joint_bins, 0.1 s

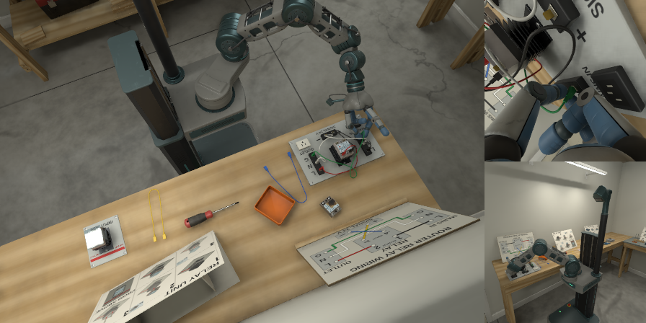R joints -37 68 49 88 49 12 -60, 493 -373 904, -14 -78 -61, 98 -2 -19, 2, tips 0 -9 158, -23 0 98, 0 12 157, -127 0 135. Torso joints 575. Base. Camera -42 -740 1996, 8 38 -92, 92 -38 -7

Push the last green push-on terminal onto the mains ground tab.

128 128 128 128 128 128 128 0 128 128 128 128 128 128 128 128 128 128 128 128 128 128 128 128
